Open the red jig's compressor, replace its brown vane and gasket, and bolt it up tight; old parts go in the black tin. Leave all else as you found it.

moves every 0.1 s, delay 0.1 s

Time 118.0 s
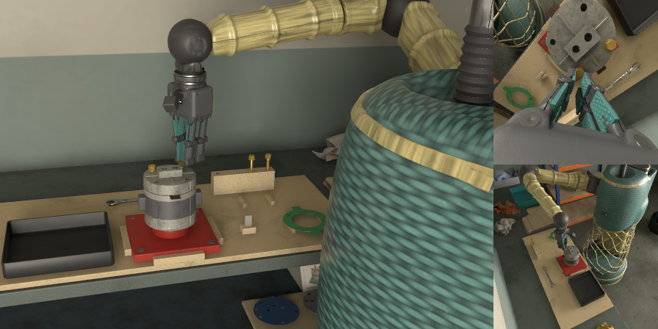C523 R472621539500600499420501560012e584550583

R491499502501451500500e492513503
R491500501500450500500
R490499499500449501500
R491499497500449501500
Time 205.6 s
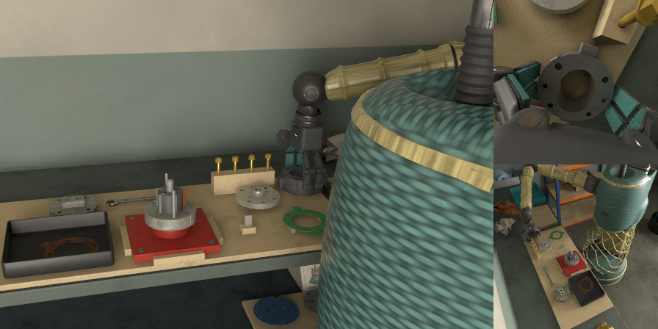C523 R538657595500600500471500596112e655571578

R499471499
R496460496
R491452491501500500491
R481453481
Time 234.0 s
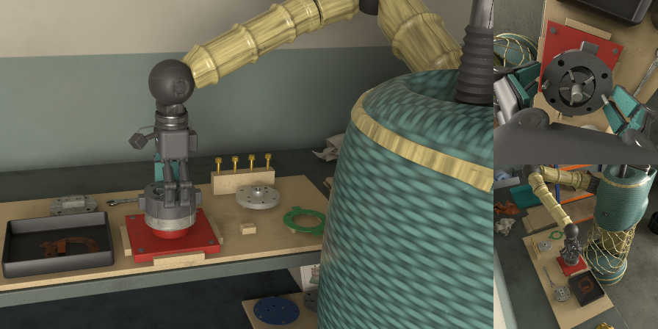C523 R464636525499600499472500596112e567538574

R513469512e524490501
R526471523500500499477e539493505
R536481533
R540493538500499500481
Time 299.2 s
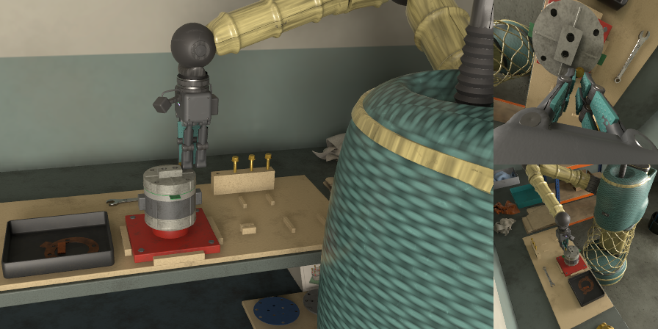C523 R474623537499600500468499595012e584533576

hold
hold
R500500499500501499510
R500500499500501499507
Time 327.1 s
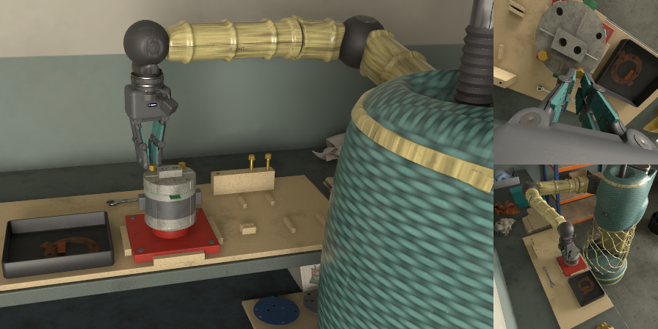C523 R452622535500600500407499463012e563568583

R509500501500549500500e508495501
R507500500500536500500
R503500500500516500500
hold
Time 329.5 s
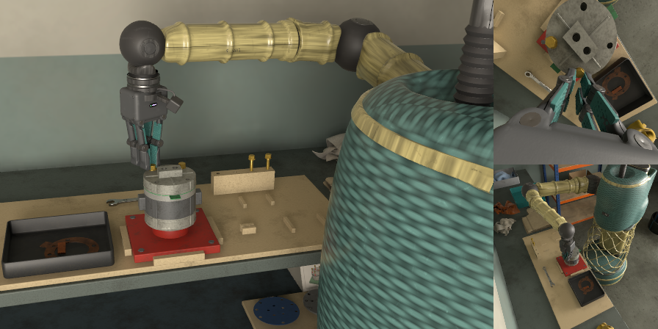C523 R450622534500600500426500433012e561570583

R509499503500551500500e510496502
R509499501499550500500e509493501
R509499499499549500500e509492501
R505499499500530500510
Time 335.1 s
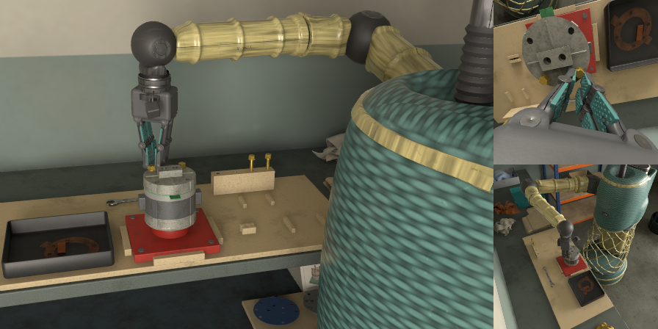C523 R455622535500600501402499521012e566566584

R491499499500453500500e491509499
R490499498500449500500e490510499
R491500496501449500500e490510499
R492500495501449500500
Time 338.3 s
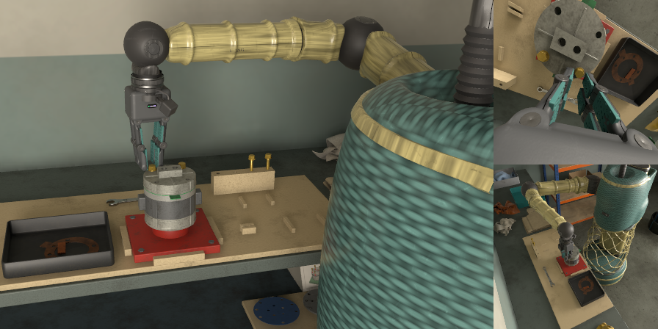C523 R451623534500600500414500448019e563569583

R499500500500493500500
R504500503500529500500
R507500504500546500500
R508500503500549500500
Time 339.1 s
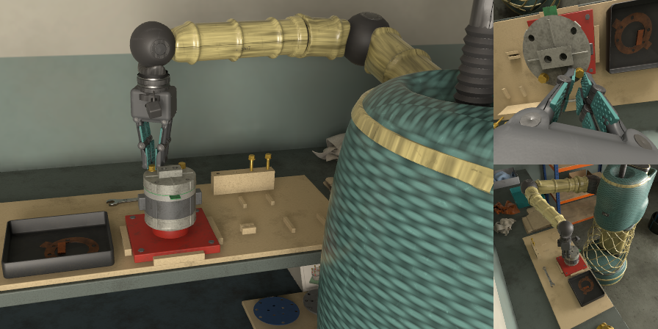C523 R455622535500600500402500520014e566567584

hold
hold
R500500500500500500510
R500500500500500500505
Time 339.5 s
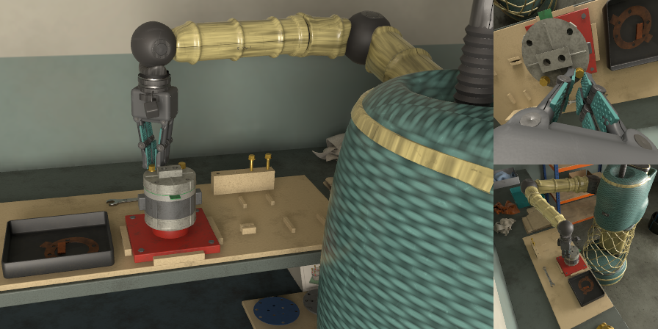C523 R455622535500600500403500523014e566566584

hold
hold
R500498500
R500493500
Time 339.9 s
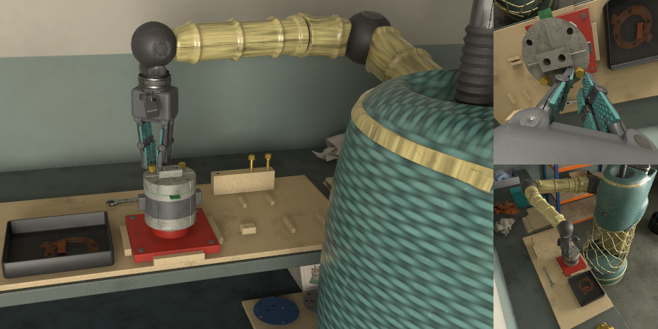C523 R455622535500600500403500523019e566566584

R502486501
R509481509
R518479519
R529486531
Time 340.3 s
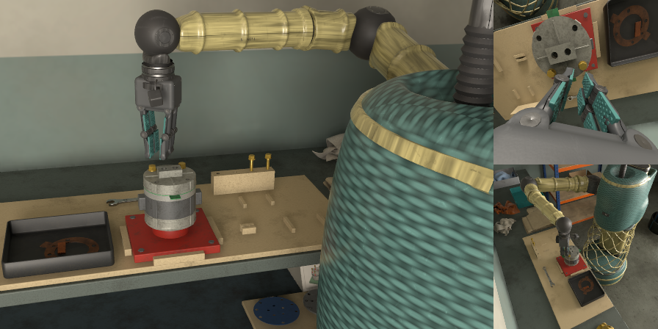C523 R458616538500600500403500523019e569564584

R537495540e546506509
R541500543e549509508
R541500543e549509506
R541500543
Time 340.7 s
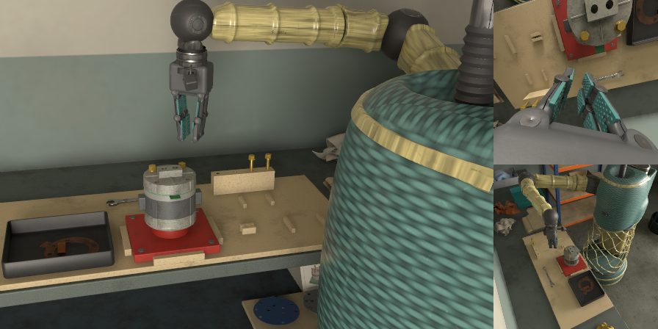C523 R473614556499600500403499523019e588565588

R540500543
R540502543
R540504543e543510498
R539511542e541513497
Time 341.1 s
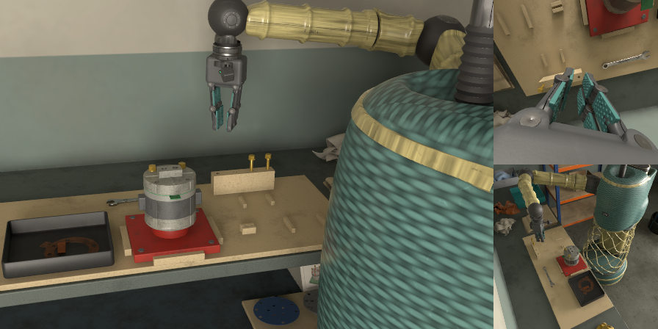C523 R491614576499600500403499523019e609568589

R536519539e536516497
R528529531
R520536521
R511534511
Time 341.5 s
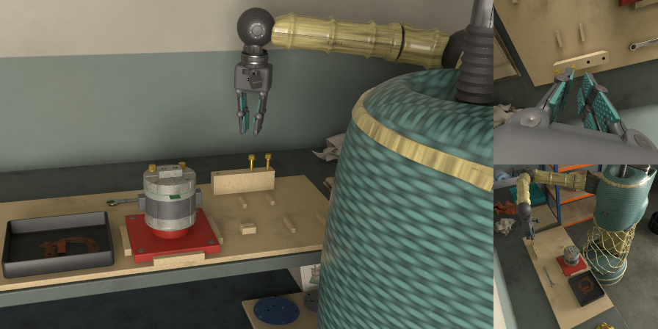C523 R505624592499600499403500523019e625574588

R504525504
R500513500
R499504499
hold
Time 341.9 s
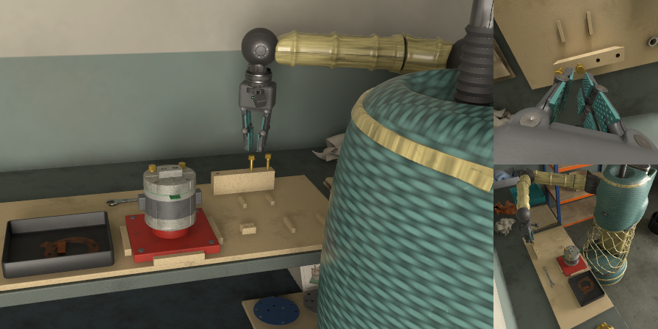C523 R507634594500600500403500523019e628578588

hold
R499504499
R499509499
R499510499
R499507500
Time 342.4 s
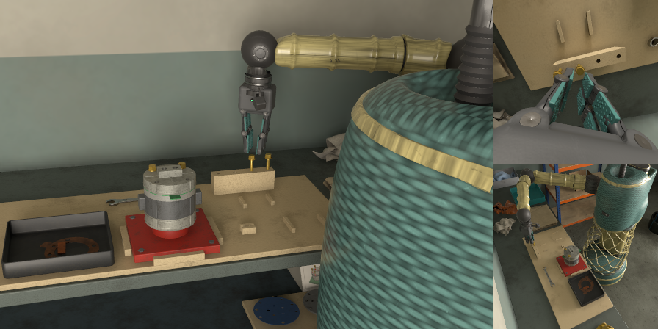C523 R507636594500600500403500523019e628579588

R500504500
hold
hold
R499500499500500500481
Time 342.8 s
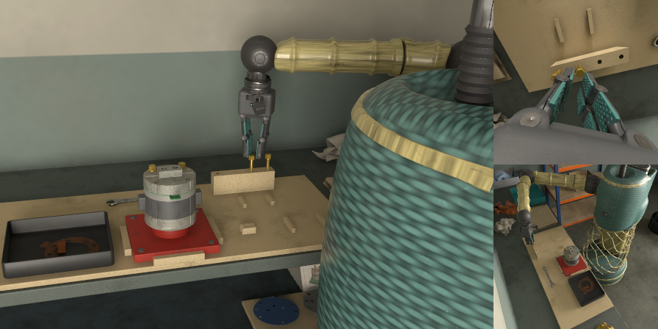C523 R507638594500600500403500523019e628580588

hold
hold
hold
R500499500
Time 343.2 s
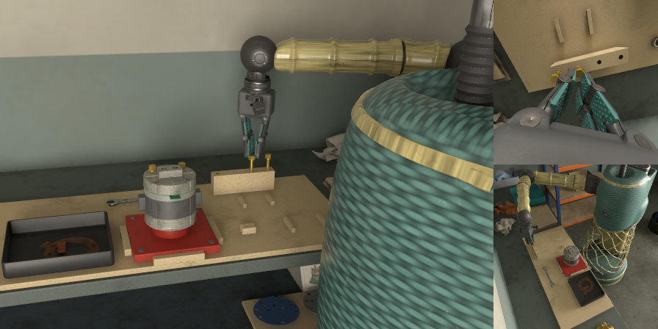C523 R506638594500600500403500523012e628580588

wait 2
R500491499
R500482499
R500470499e497494500
R499459499
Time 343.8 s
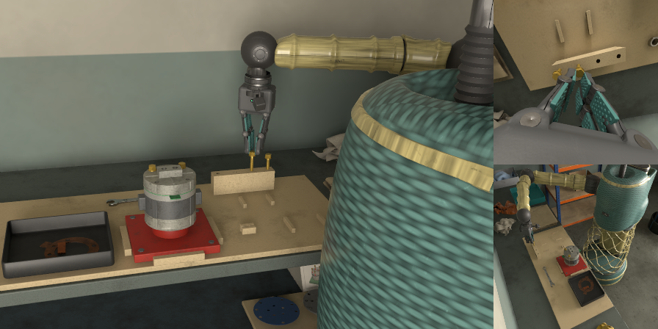C523 R507635594500600500403500523012e628578588

R498451497
R497445492
R494445484
R490449476500502499500
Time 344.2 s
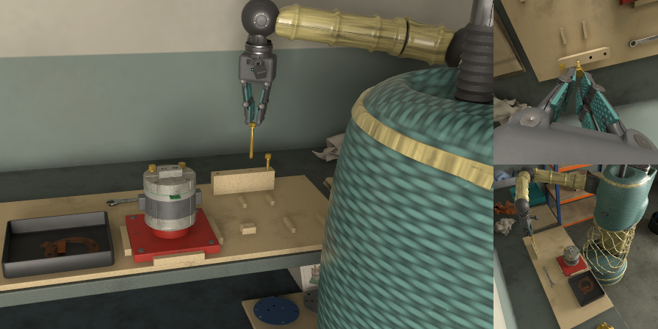C523 R506614593499600500403499523012e626571587

R484458466500512499500e479481500
R481469457499522500500
R478481450499525500500
R477489446499524500500
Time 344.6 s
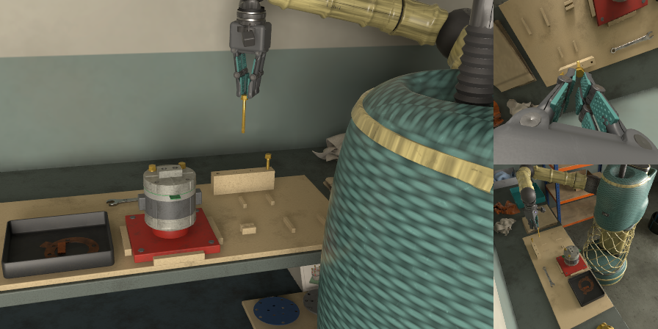C523 R500595578500600500408500540012e619562587

R476496445499523500500
R476500446499522500500e469487499
R477501446499521500500e467487498
R477501445499521500500e465484496
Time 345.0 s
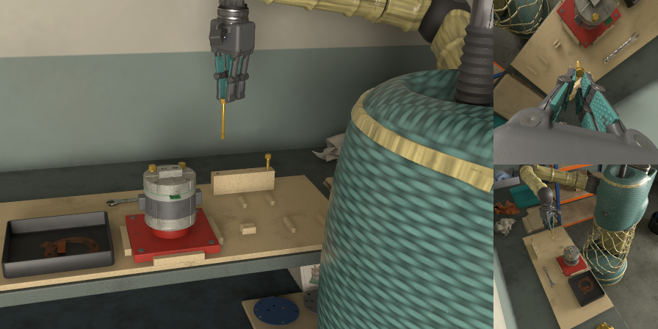C523 R491592554500600500428500569012e606554586

R477501446499521500500e464482494
R478504449499521501500e465485493
R482512461500516501500
R488518474499509501500
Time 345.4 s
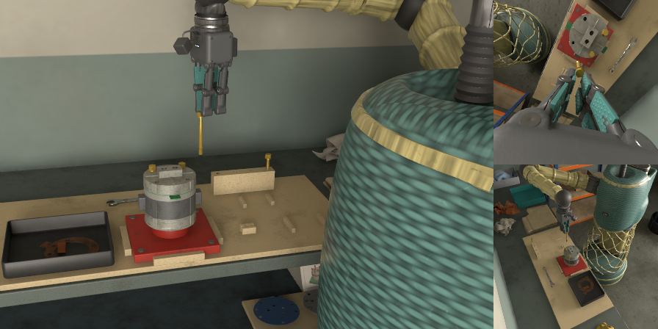C523 R482593531501600500454500589012e590547583

R494517488499504500500
R498512497
hold
R500501499
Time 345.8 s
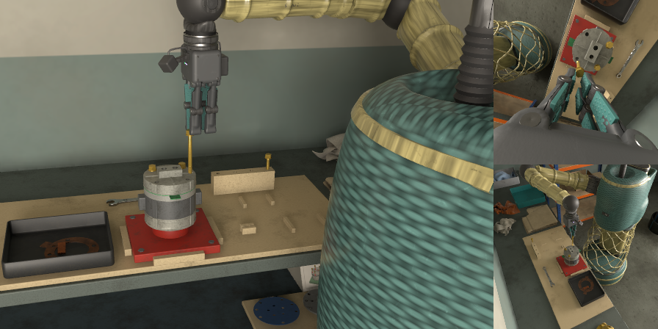C523 R479600524501600500461500592012e584547582

R500500499
hold
hold
hold
R500500500
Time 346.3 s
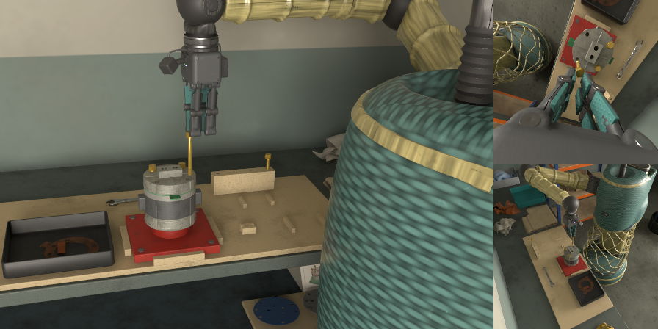C523 R479600524501600500461500592012e585547582

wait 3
R500500499
R499502497
R498503496
R497503496
R498503498
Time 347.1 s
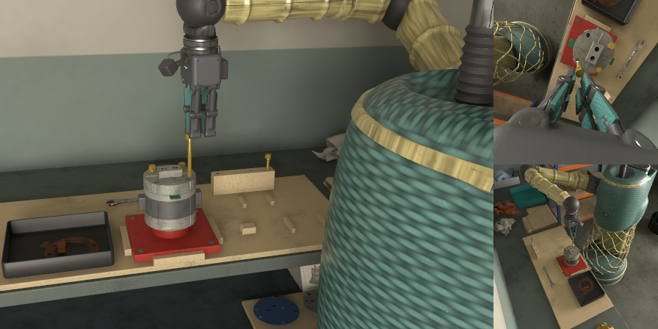C523 R478601523501600500461500592012e584547582

R500504499
R501504500
R500503500
R500502500
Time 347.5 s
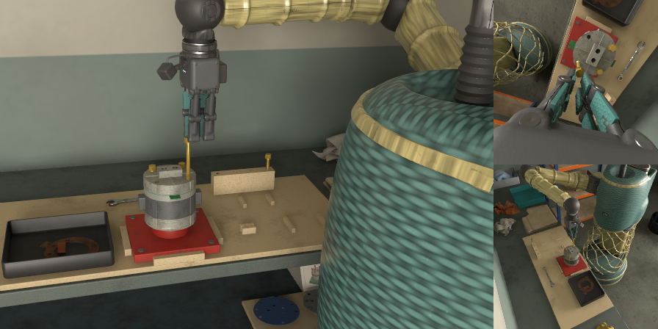C523 R478603523501600500461500592012e583547582

hold
hold
R500507500
R500515499
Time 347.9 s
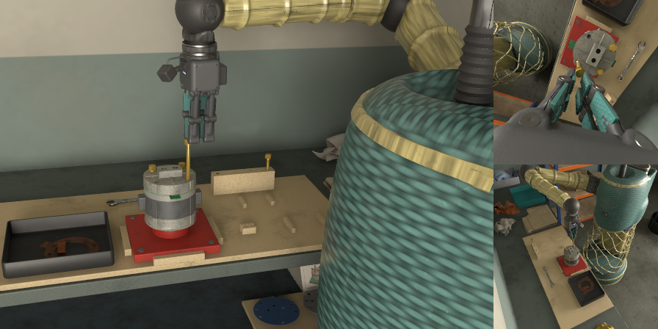C523 R478603523501600500461500592012e583548582

R499523499
R499526500e498515505
R500527500
R500525499
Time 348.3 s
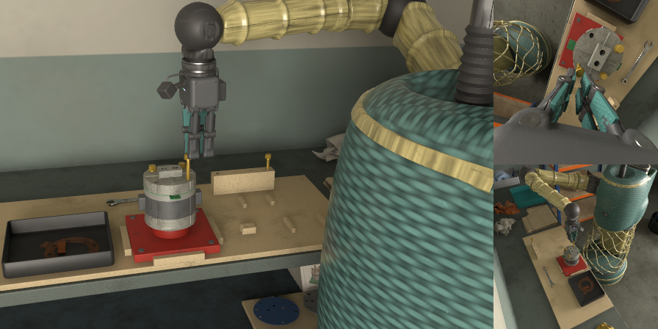C523 R478612522501600500461500592012e582552583

R500518499
R500510499500503500500
R501504496500521501500
R502501493500539501500e499492497
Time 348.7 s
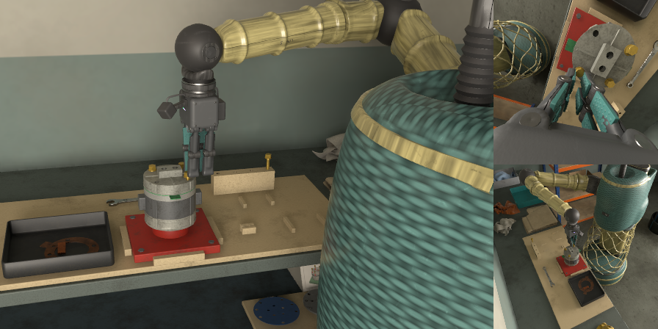C523 R478621522501600500463500593012e581556584

R501501491500547500500e497491497
R499501491499549499500
R497501491499550500500
R496501492499550500500
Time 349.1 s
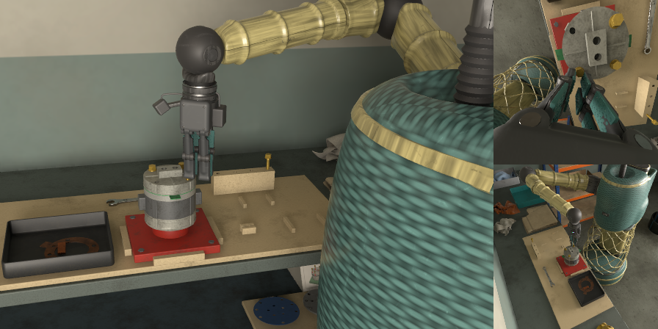C523 R478621519500600500527500596012e580551583

R494501493499550500500e493487494
R493501494499550500500e492488494
R492501495499551500500e492485493
R491501497499551500500e492484492
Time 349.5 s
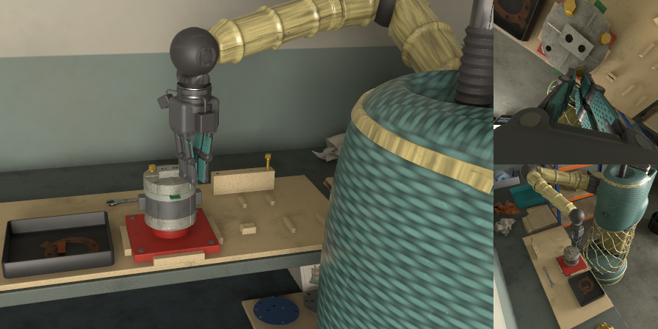C523 R476621515500600500586500551012e577544579

R491501499499551500500e493484492
R493501500499539501510e496489494
R501501499500499501507e502502501
R508501500500463500500e506513507
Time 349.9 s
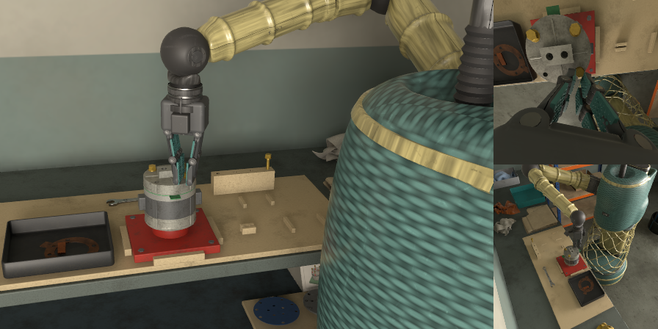C523 R472621515500600500599500483013e574537576

R510500501500451500500e509516509
R508499503500450500500e509517509
R507500504500449500500e508517508
R507500506500450500500e509516508
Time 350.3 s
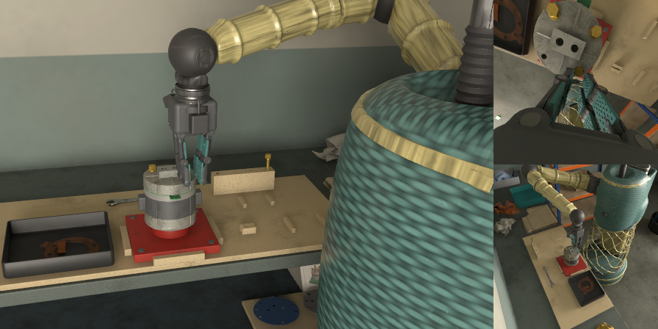C523 R476621515500600500589500547019e577544579

R506500506500451500500e508516507
R505500508501451500500e507515506
R503500508501451500500e507514506
R501499509501452500500e504513505
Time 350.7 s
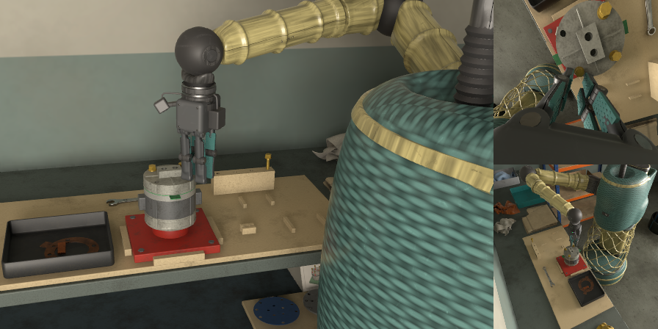C523 R478621518500600500532500595019e580551583

R499500508500453500488e502513504
R499500504500478499500e500506502
R500500497500517500500e498496498
R500500492500542500500
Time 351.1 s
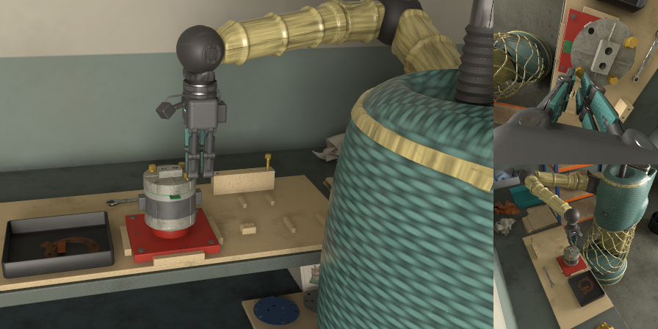C523 R478621522501600499475501597013e581555584

R498500490500550500500
R497500491500550500500e494485494
R495500492499550500500e494488495
R494500493499550500500e493486494
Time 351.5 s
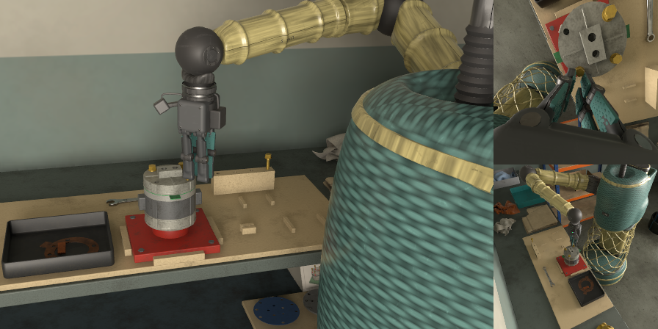C523 R478621518500600500542500591012e580549582

R492500494500551500500e492484493
R491500495500552500500e492483492
R491500497500552501500e493483492
R491500499500551501500e494483492
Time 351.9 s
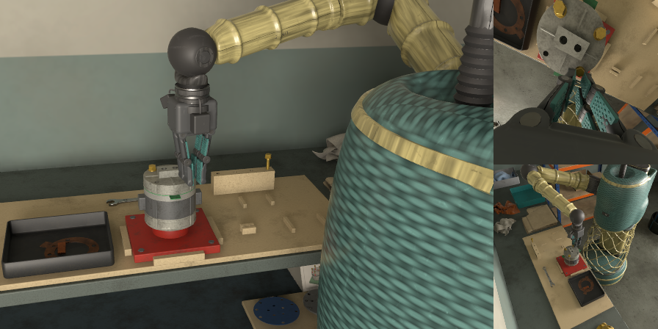C523 R475621515500600500593500536012e576543579

R492500501500544500500e494485492
R496500501500524500500
hold
hold
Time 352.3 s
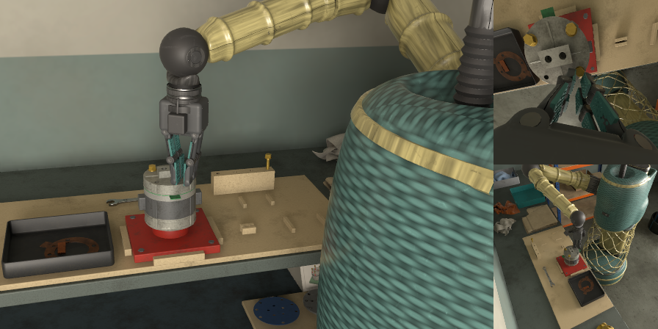C523 R471621515500600500597500478012e573537576

R505500500500478500510
R509500500501457500507
R510500502501449500500e508518510
R508499503500448500500e508520510
